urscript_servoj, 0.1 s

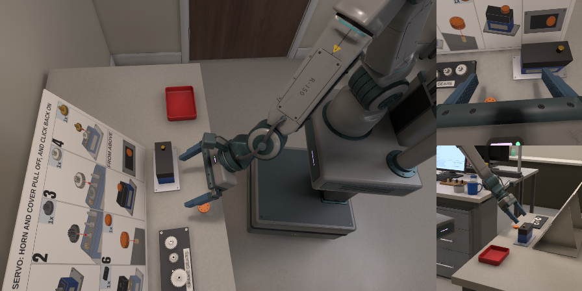R joints -23 24 17 123 -113 25 -52, 544 285 85, 70 16 -70, 23 -97 0, 110. Torso joints 424. Camera 512 528 688, -5 -50 -87, -99 -5 9
servoj([-0.3966, 0.4176, 0.2928, 2.1398, -1.9728, 0.4283, -0.9051])
rq_move(0)
set_torso([0.424])

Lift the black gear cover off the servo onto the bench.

servoj([-0.3471, 0.3949, 0.2393, 2.0935, -1.9266, 0.3339, -1.0154])
